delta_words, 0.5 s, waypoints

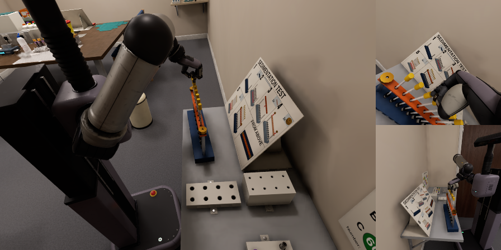R -9 369 660, 0 100 1, 100 0 1, 0, tips 17 37 68, 15 39 104, 5 37 63, -8 34 56. Base. Camera 1437, -6 67 74, 100 9 0

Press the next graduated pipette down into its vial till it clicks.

R right 3 up 6 near 28 tipaway 0t500501500i500502500m500500500r500500500 B500500500
